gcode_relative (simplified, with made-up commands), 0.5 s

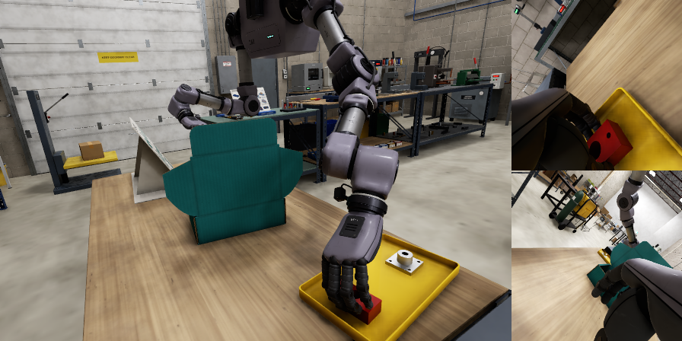R 328 -94 144, 8 30 -95, -25 93 27, 65, tips 15 7 125, 24 87 126, 5 87 126, -14 87 121, -37 88 109. L 415 689 25, -2 24 -97, -100 -5 0, 34, tips 15 -21 124, 23 -70 125, 5 -70 125, -13 -70 122, -32 -65 109. Base. Camera 749 940 378, -51 -80 -30, -83 55 -7

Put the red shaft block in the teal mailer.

T2 G91 G1 X-1.3 Y-1.0 Z50.8 A0.0 B0.0 C0.0 S19.1
